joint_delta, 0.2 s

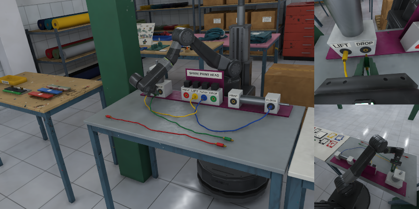R joints 30 59 62 -22 103 -25, 416 -367 58, -76 1 -64, 1 100 0, 14. Torso joints 423. Base. Camera 1736 579 684, -75 -53 -40, -54 83 -11

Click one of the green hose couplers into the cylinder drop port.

R501497505499496499486 B500500500
